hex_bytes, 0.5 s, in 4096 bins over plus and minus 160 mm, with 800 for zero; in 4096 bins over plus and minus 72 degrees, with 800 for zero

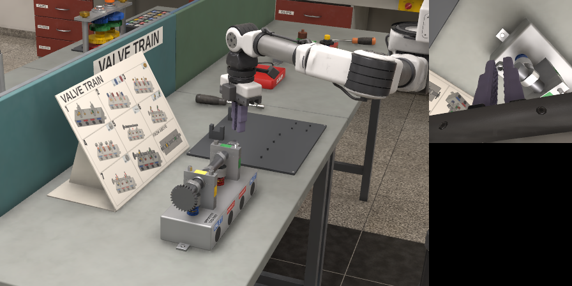R 81 653 1645, 0 100 1, 56 1 -83, 9. Base. Camera 1671, 1 39 92, 100 -3 0

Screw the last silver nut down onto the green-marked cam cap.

55AB016D67FB80068DFEF800800800
